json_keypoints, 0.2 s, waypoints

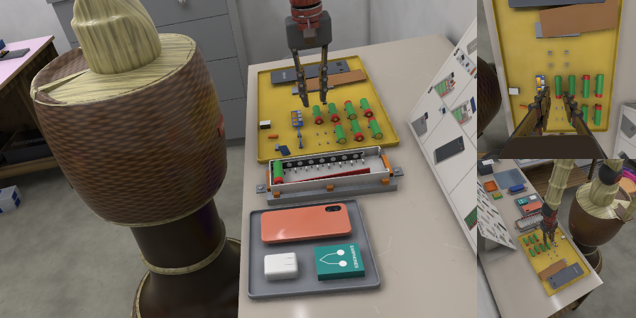R 417 61 835, -2 -1 -100, 100 8 -2, 27. Camera 435 -822 1314, -20 79 -58, 98 11 -19
{"arm": {"points": [418.6, 61.9, 954.9, 393.2, 58.8, 835.3, 440.2, 62.7, 834.5]}}

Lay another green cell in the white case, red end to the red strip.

{"arm": {"points": [419.7, 67.3, 936.2, 395.9, 66.4, 816.3, 442.8, 70.0, 816.1]}}
